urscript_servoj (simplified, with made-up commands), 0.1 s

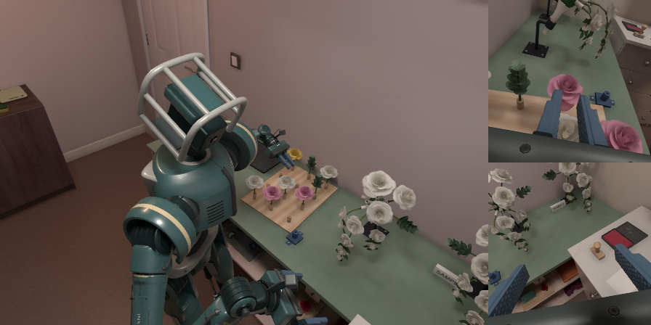R joints 24 48 -4 135 69 -75 6, 438 -176 413, 63 59 -51, 68 -73 0, 110. L joints -47 26 67 92 118 -82 -84, 188 552 213, 82 -40 -40, -42 -91 3, 20. Torso joints 483. Base. Camera 451 -627 1147, -31 73 -61, 92 40 2
right: servoj([0.4261, 0.8350, -0.0765, 2.3648, 1.2076, -1.3052, 0.1044])
right: rq_move(0)
left: servoj([-0.8211, 0.4465, 1.1731, 1.6014, 2.0569, -1.4225, -1.4621])
left: rq_move(208)
set_torso([0.483])
set_base([0.000, 0.000, 0.0000])

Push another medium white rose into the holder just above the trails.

left: servoj([-0.8139, 0.4699, 1.1705, 1.3576, 2.0857, -1.5417, -1.6711])
set_base([0.000, 0.000, 0.0005])
